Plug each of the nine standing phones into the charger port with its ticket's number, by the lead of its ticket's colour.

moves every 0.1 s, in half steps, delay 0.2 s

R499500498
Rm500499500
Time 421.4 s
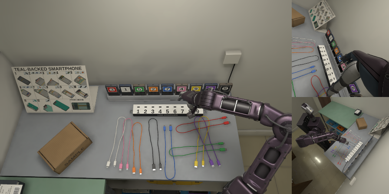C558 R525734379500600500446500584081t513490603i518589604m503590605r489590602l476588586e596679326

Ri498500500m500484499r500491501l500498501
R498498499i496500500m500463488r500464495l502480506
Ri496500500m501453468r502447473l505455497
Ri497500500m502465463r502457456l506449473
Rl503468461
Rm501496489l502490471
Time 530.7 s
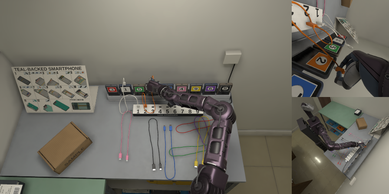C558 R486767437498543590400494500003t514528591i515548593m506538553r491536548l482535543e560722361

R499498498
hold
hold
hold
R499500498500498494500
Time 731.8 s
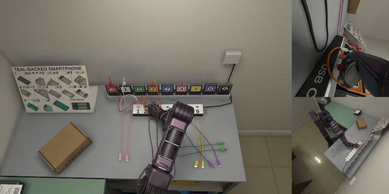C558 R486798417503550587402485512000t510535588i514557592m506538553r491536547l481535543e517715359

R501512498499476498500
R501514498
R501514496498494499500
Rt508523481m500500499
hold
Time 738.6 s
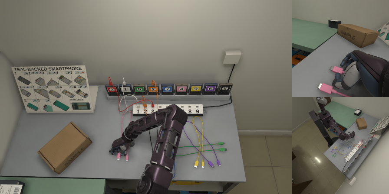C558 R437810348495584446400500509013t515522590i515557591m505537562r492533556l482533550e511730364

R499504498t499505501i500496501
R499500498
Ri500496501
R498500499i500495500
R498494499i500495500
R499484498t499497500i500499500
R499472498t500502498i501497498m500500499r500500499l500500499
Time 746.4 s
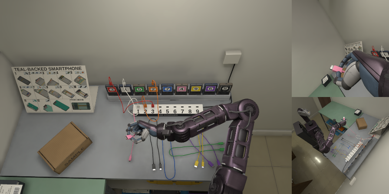C558 R464711335415521451449496586005t515526591i516550592m505538552r491536547l482535543e575711358

R511366534e515442473
R520366538e525440465
R521376535
R516402526
R512432517
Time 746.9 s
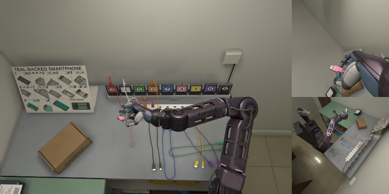C558 R462683343410513459459500591005t515526591i516550592m505538552r491536547l482535543e573699354

R505460509
R501482504t501508497i501492495
Rt500505498i500495496
hold
Ri500495497
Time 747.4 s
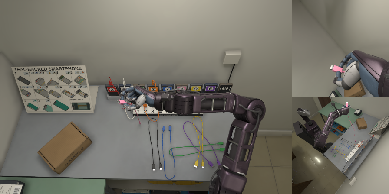C558 R465668348410513459458500591006t515526591i516550592m505538552r491536547l482535543e574692350

hold
hold
hold
hold
R499502496
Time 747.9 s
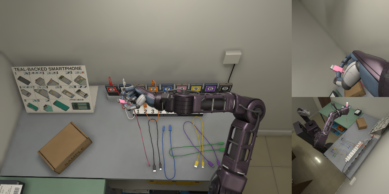C558 R465668348410513459458500591006t515526591i515550591m505538552r491536547l482535543e574692350

hold
hold
hold
hold
hold
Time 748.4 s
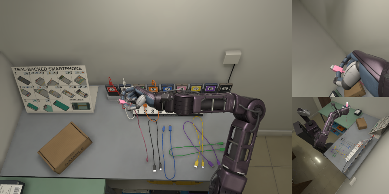C558 R465668347410512459458500591006t515526591i515550591m505538552r491536547l482535543e574692350

hold
hold
hold
hold
R488500510
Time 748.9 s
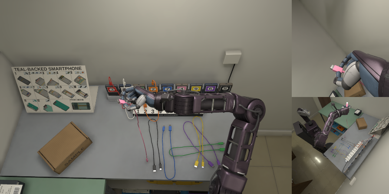C558 R465668347410512459458500591006t515526591i515550591m505538552r491536547l482535543e574692350

R475502527
R454508554
R436512576
R421518596
R421528604505500496500t500506498i501493497
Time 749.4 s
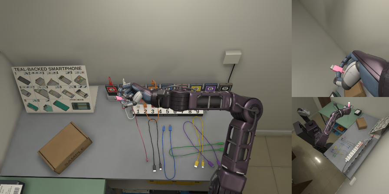C558 R461669353410513459458500591006t515526591i515550591m505538552r491536547l482535543e571692350

R456560587523496487500t500507497i501492496
R497592564540494475500t501509496i502491495
R528610544551492470500t501510495i502490494
R539614532553492467500t501511495i503489494
R541612523553490467500t500507497i502492496
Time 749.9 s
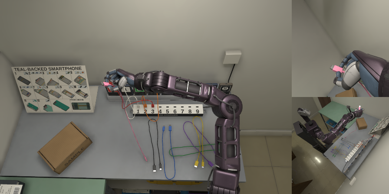C558 R448681374413526459456492589006t515526590i515550591m505538552r491536547l482535543e558697356

R541612517555490467500t499504498i499494497
R543608512555490467500t500506498i497493496
R549606508554490465500t501505498i499495497
R549604504552492465500t501507498i501494497
R549604504552492465500t501508497i502493496
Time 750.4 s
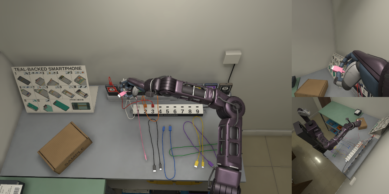C558 R459710381428564474443468576006t515525590i515550591m505538552r491536547l482535543e565713361

R547606504552490465500t501509496i502491495e497642505
R547606504552490465500t501510495i502490494e498636494
R549608504554490465500t501512495i501489493
R551606503554492465500i501488493
R551604503552492465500
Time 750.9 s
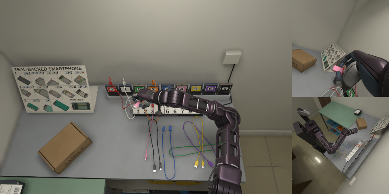C558 R471736384451587503427457554006t515526590i516550591m505538552r491536547l482535543e568742363

R549604504552492465500t501512494
R549606504554490465500
R550606506554490465500t502511495i497490493
R547604511553490467500t503512494i497489492
R540594521553492467500t503511495i497490493e549530462
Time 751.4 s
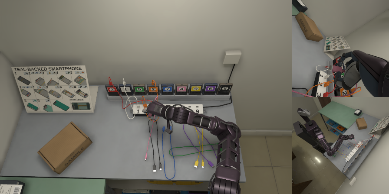C558 R484762386475588541412462529005t514526591i521549591m505538552r491536547l482535543e574764355

R528576556552492465500t502510496i499491495
R513552590552492465500t500506497i500495497
R504536608546492471500t500505498
R500530602537492476500t500507497i500494497
R500520582523496487500t500508497i501493497
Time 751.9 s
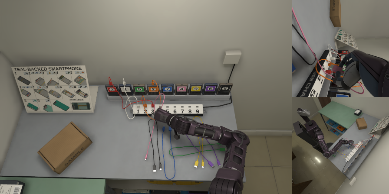C558 R494782398493566575402481508006t516526591i516550591m505538552r491536547l482535543e583769349

R501512556511498495500t500509496i501492496
R501506529t500510496i502490495
Rt500506498i501494497
Rt500505498i501495497
hold
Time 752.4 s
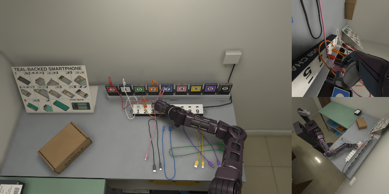C558 R494787416497552585400491502005t516526591i515550591m505538552r491536547l482535543e580765352

hold
R498498499
hold
hold
hold
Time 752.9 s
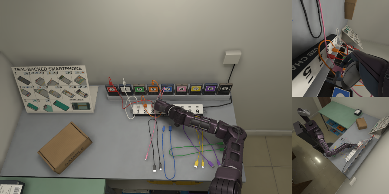C558 R494787417497552585400491502006t516526591i515550591m505538552r491536547l482535543e579765353

hold
hold
hold
hold
hold
